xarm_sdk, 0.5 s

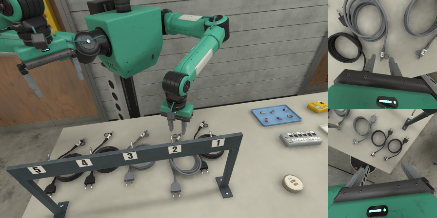R 322 -455 326, 0 0 -100, 0 -100 0, 110. L 538 -187 69, 1 0 -100, -94 -33 0, 40. Camera 867 -560 568, -57 54 -62, 72 69 -7
right.set_servo_cartesian([321.6, -454.8, 326.2, -179.8, 0.1, 0.0])
right.set_gripper_position(850)
left.set_servo_cartesian([538.3, -187.5, 68.8, -179.7, -0.2, -70.5])
left.set_gripper_position(313)

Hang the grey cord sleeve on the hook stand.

right.set_servo_cartesian([321.6, -454.9, 326.1, -179.9, 0.1, 0.0])
left.set_servo_cartesian([538.2, -193.8, 33.4, -179.7, -0.2, -70.5])
left.set_gripper_position(220)
